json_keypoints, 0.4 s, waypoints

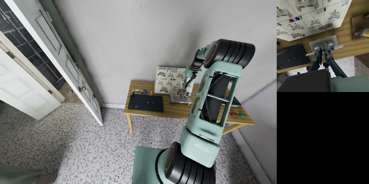R 607 -202 176, 0 0 -100, 0 -100 0, 10. Base. Camera -2 143 740, 66 7 -75, 10 -99 0
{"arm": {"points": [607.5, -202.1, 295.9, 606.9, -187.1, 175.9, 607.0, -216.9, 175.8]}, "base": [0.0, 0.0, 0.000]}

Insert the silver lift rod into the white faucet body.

{"arm": {"points": [606.9, -202.3, 264.6, 606.5, -192.0, 144.6, 606.6, -212.1, 144.6]}}
